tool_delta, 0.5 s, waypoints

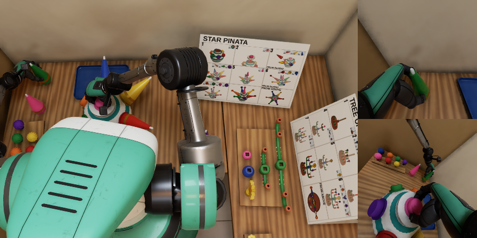R -295 1103 528, 0 100 1, -95 -1 32, 40, tips 15 18 124, 24 73 125, 6 74 125, -10 42 56, -22 42 51. L -613 1240 731, 42 88 22, 44 1 -90, 38, tips 15 -19 124, 24 -71 125, 6 -73 125, -10 -42 56, -22 -42 51. Base. Camera 1312, 0 92 38, 100 0 0

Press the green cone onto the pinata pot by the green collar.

R500499505500500500485t503527493i498487497m499488497r500500500l501500500 L541550478502512539485t501474494i498514496m500513496r500498499l500500499 B500500500
